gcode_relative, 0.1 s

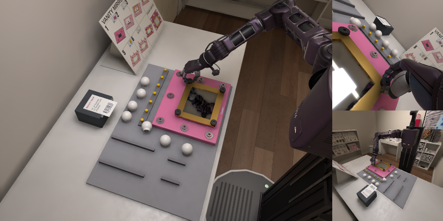R 488 -270 63, -1 0 -100, 98 22 0, 17, tips 10 25 104, 21 54 105, 4 55 105, -9 35 48, -18 34 43. Base. Camera 374 517 943, 15 -55 -82, -95 -32 4

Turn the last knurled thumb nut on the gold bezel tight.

G91 G1 X0.0 Y0.0 Z0.0 A-0.1 B-0.1 C-4.9 S1.3
M100 (ring) -0.1 1.1 -0.9
